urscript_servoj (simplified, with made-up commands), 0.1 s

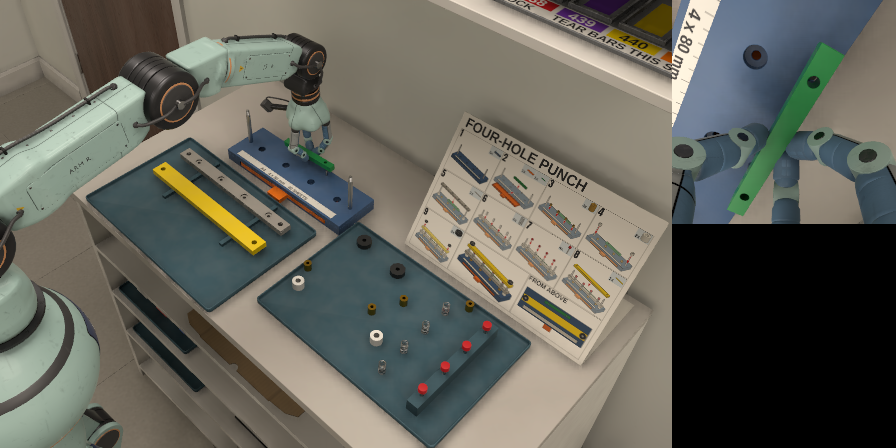R joints -3 72 37 -1 64 2, 712 33 70, 6 -1 -100, 100 2 6, 9, tips 0 -20 147, 9 5 144, -5 5 146. Torso joints 319. Base. Camera -118 -868 1125, 49 48 -73, 70 -71 0
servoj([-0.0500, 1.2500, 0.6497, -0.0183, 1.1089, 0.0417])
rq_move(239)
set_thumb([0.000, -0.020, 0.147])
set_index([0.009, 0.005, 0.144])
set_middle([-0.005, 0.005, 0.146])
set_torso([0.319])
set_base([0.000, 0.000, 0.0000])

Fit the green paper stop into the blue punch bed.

servoj([-0.0468, 1.3222, 0.5126, -0.0171, 1.1995, 0.0629])
rq_move(254)
set_thumb([0.000, -0.009, 0.142])
set_index([0.006, 0.001, 0.142])
set_middle([0.000, -0.006, 0.141])
